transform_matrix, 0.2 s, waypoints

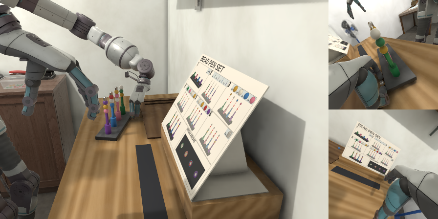R 488 -349 288, 0 0 -100, 100 0 0, 119, tips 21 -14 152, 30 130 154, 6 130 155. L 560 272 -2, -10 -3 -99, 7 100 -4, 12, tips 24 -35 132, 26 -82 135, 9 -54 93. Base. Camera 720 -845 482, -1 93 -37, 100 1 -1
right matrix: 0.001 1.000 -0.003 0.488 1.000 -0.001 -0.003 -0.349 -0.003 -0.003 -1.000 0.288; gripper: 0.119; thumb: 0.021 -0.014 0.152; index: 0.030 0.130 0.154; middle: 0.006 0.130 0.155
left matrix: -0.992 0.073 -0.105 0.560 0.077 0.997 -0.032 0.272 0.102 -0.039 -0.994 -0.002; gripper: 0.012; thumb: 0.024 -0.035 0.132; index: 0.026 -0.082 0.135; middle: 0.009 -0.054 0.093
base: 0.000 0.000 0.000

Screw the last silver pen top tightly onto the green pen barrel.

right matrix: 0.001 1.000 -0.003 0.489 1.000 -0.001 -0.003 -0.349 -0.003 -0.003 -1.000 0.289
left matrix: -0.991 0.075 -0.107 0.560 0.079 0.996 -0.036 0.272 0.104 -0.044 -0.994 -0.004; gripper: 0.010; thumb: 0.024 -0.037 0.133; index: 0.026 -0.078 0.135
